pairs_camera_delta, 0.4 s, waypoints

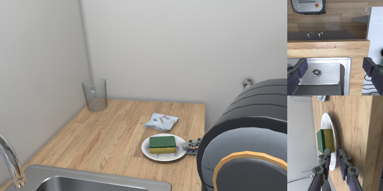R 162 189 853, -86 25 45, 40 88 25, 18. L 83 239 218, 6 91 40, -24 40 -88, 106. Camera 546, -6 -91 -40

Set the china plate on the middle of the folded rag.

R: position x=-1 y=+5 z=+3 grip=-18 | L: position x=+0 y=+0 z=+0 rotation rx=+0.0 ry=+0.0 rz=+0.1
